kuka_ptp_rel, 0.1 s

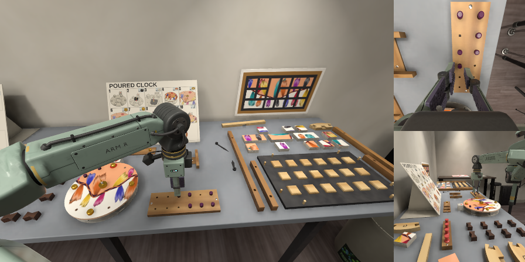R joints -77 110 75 128 -115 -90 34, 576 54 928, 0 1 -100, -100 -5 0, 20. Torso joints 614. Base. Camera 245 -2 1363, 83 -2 -55, -2 -100 0

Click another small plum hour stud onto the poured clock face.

; hold
